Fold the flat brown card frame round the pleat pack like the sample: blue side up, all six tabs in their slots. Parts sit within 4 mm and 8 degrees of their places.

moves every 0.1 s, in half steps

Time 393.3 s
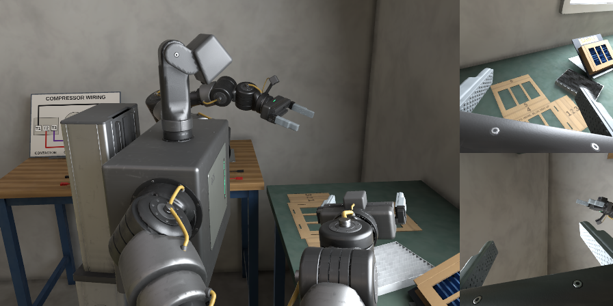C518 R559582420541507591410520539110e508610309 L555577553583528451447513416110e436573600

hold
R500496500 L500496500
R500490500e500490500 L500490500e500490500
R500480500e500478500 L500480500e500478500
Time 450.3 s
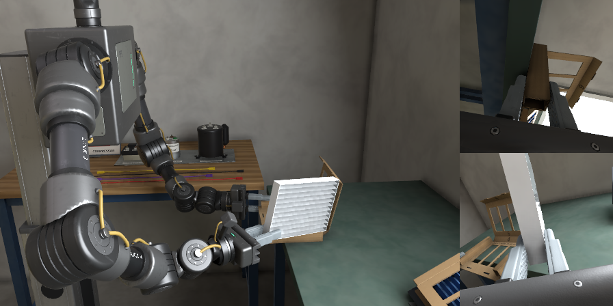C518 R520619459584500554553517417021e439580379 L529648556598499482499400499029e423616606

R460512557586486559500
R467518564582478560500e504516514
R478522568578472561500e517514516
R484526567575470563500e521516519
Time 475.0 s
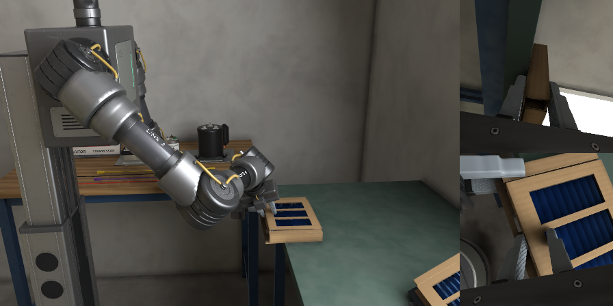C518 R525646533533583545594470487028e485590440 L529648556598499482499400499029e423616606

R504506501
hold
hold
R504508501
R504510501
R504512501
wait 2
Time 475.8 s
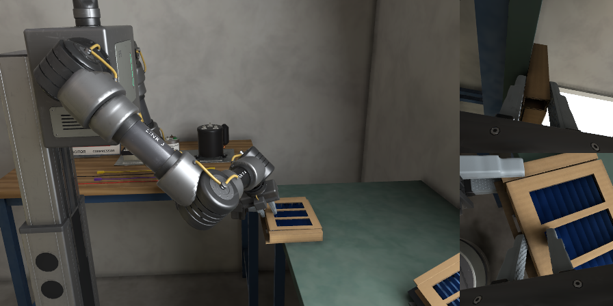C518 R525646533533583546594469487028e485590440 L529648556598499482499400499029e423616606

R502500500
R500490500
R496488501 L500504500
R492490501
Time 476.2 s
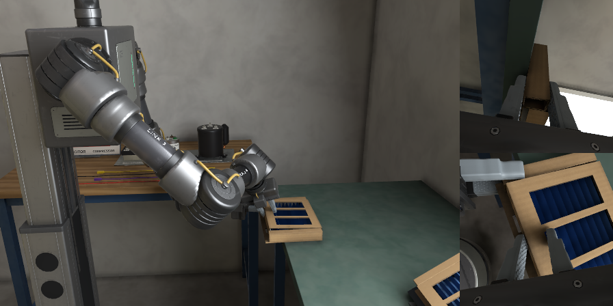C518 R524645533532583545595470487027e485590440 L529648556598498482498400500029e423616606

R492496499
hold
hold
hold
R496498501
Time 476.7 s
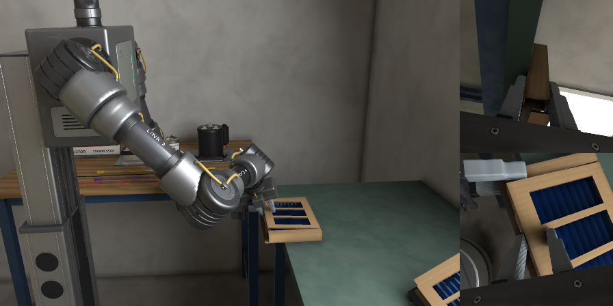C518 R524644533532583545595471487027e485590439 L528648556598498482498400500029e423616606

R496500501
R496502501
R498506500
R498508500
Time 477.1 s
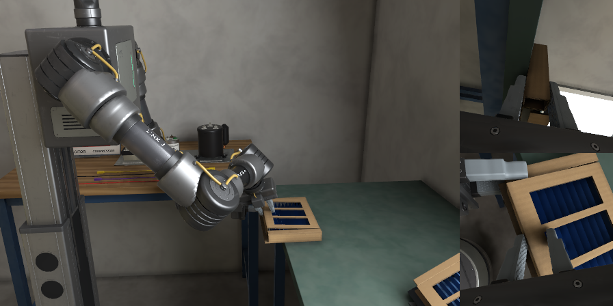C518 R523645533533583546595470487027e484590439 L528648556598498481498400500029e423616606

R498508500
R500508500
R500508502
R502508502
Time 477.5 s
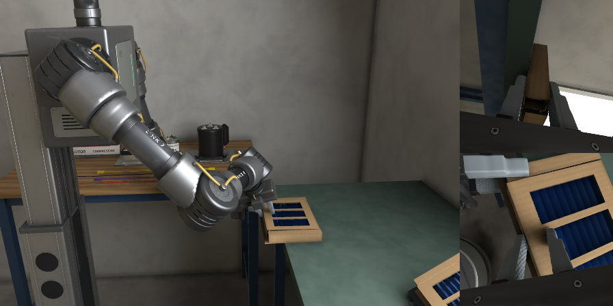C518 R523646533533583545594470487027e484591439 L528648556598499482499400499029e423616606

R504506501
hold
hold
R504508501
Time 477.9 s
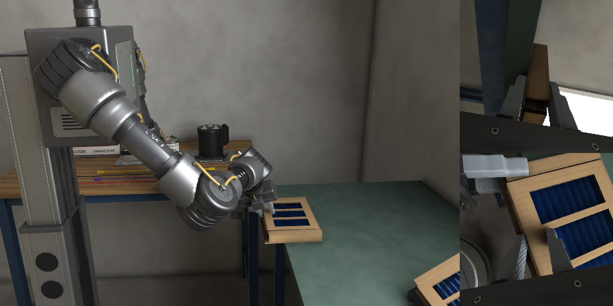C518 R523646533533583545594470487027e484591439 L528648556598499482499400499029e423616606

R502510502
R502512502
R502514502
hold
hold
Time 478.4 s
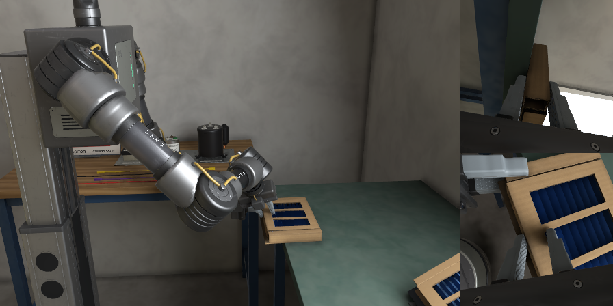C518 R523646533533583546594469487027e484591439 L528648556598498482498400499029e423616606

R500502502
R500490500
R498488500e508492499
R498490500
